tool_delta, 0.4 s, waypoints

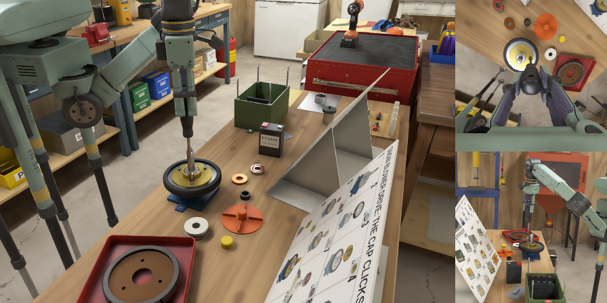R -95 286 662, 1 100 -2, 10 -2 -99, 31. Base. Camera 570, -1 53 85, 100 2 0

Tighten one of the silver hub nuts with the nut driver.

R498497500501502392491 B500500500
